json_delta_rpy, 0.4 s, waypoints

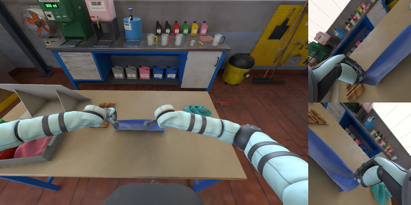R 453 -31 981, 4 0 -100, 100 0 4, 0, tips 12 37 102, 18 46 104, 5 46 104. L 453 216 981, 4 0 -100, -100 1 -4, 0, tips 15 -36 102, 17 -48 104, 3 -45 103. Base. Head 0 45. Camera 85 1 1505, 69 0 -72, 0 -100 0

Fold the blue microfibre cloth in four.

{"right": {"position": {"x": -66.5, "y": 0.0, "z": -53.3}, "rotation": {"roll": 0.0, "pitch": -5.7, "yaw": 0.0}, "thumb": {"thumb_x": 5.7, "thumb_y": 29.8, "thumb_z": -19.0}, "index": {"index_x": -2.6, "index_y": -20.5, "index_z": -11.2}, "middle": {"middle_x": -0.6, "middle_y": -10.0, "middle_z": -5.1}}, "left": {"position": {"x": -66.9, "y": 0.0, "z": -54.4}, "rotation": {"roll": -0.1, "pitch": -5.7, "yaw": 0.0}, "thumb": {"thumb_x": 3.1, "thumb_y": -29.4, "thumb_z": -18.7}, "index": {"index_x": -0.2, "index_y": 21.8, "index_z": -11.7}, "middle": {"middle_x": 0.8, "middle_y": 8.4, "middle_z": -4.6}}, "base": {"forward": 0.0, "left": -0.2, "turn_left": 0.0}}
